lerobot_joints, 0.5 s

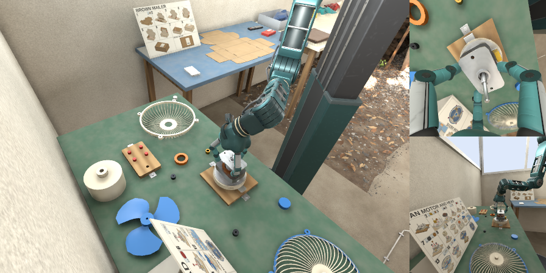R joints -70 7 91 -40 -94 -98, 261 297 896, 0 0 -100, -96 29 0, 72, tips 0 -43 152, 42 24 152, -36 21 152. Torso joints 828. Base. Camera 342 790 1479, 2 -72 -69, -100 -7 5
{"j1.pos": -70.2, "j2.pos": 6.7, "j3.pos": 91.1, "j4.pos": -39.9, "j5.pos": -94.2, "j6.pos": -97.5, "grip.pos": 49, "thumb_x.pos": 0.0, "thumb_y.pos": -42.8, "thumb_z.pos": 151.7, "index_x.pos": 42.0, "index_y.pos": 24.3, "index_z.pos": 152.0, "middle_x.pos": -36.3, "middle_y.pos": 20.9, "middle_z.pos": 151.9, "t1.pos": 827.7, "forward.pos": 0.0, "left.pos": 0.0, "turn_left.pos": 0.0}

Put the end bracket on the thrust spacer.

{"j1.pos": -70.2, "j2.pos": 6.8, "j3.pos": 88.2, "j4.pos": -39.8, "j5.pos": -92.0, "j6.pos": -95.7, "grip.pos": 39, "thumb_x.pos": 1.0, "thumb_y.pos": -40.7, "thumb_z.pos": 151.2, "index_x.pos": 26.0, "index_y.pos": 21.3, "index_z.pos": 150.0, "middle_x.pos": -25.5, "middle_y.pos": 20.1, "middle_z.pos": 149.8, "t1.pos": 827.7, "forward.pos": 0.2, "left.pos": 0.0, "turn_left.pos": 0.0}
